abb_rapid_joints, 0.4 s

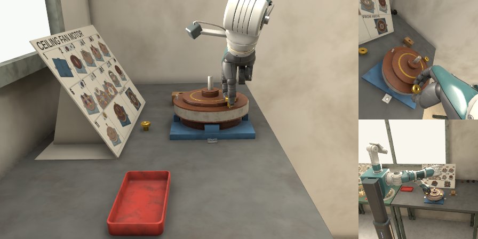R joints 90 63 -125 123 -126 95 -22, 381 -324 102, 0 0 -100, 1 -100 0, 22, tips 15 28 125, 24 65 126, 5 66 125, -10 43 56, -22 42 52. Torso joints 769. Base. Camera 457 462 332, 6 -94 -34, -100 -5 -4
MoveAbsJ [90.4,62.9,-125.3,122.9,-125.8,95.2,-22.3], vmax, fine, tool0;
g_MoveTo 22.3;
Set_thumb [15.1,27.8,124.7];
Set_index [24.2,64.5,125.5];
Set_middle [5.3,65.6,125.2];
Set_ring [-10.5,42.5,56.0];
Set_little [-22.4,41.7,51.5];
Set_torso [768.8];
Set_base [0.0,0.0,0.0];

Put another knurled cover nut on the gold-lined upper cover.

MoveAbsJ [90.4,62.5,-125.0,123.0,-125.4,95.6,-22.0], vmax, fine, tool0;
g_MoveTo 44.8;
Set_thumb [15.1,17.8,124.7];
Set_index [23.2,77.8,125.6];
Set_middle [6.3,77.4,125.3];
Set_ring [-10.4,40.7,61.1];
Set_little [-22.2,40.6,55.5];
Set_base [-0.1,0.0,0.0];
